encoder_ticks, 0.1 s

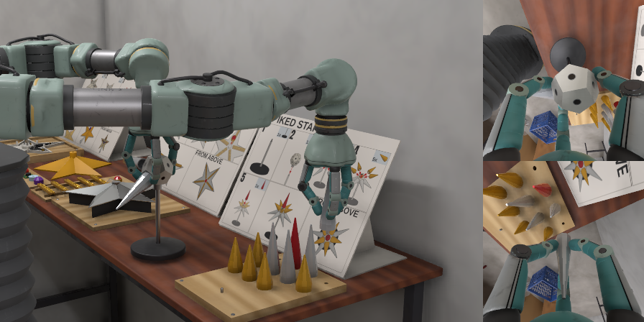R joints 86 40 -79 41 -136 114 -150, 623 -464 149, 1 0 -100, 39 -92 0, 18, tips 0 -17 146, 16 9 146, -14 8 146. L joints 90 -1 -87 77 -129 114 46, 500 -85 166, -1 0 -100, 99 10 -1, 54, tips 0 57 146, 21 -14 147, -19 -12 147. Torso joints 382. Base. Camera -465 -1342 595, 68 69 -25, 72 -70 0
3030,2508,1153,2514,498,3344,336,18,0,-17,146,16,9,146,-14,8,146,3069,2039,1063,2920,585,3348,2567,54,0,57,146,21,-14,147,-19,-12,147,382,0,0,2048

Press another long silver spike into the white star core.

3072,2506,1127,2506,496,3385,311,3,0,-2,138,-5,-3,133,7,-4,133,3102,2049,1028,2938,637,3308,2309,39,0,38,145,-1,0,134,1,0,134,382,0,0,2048
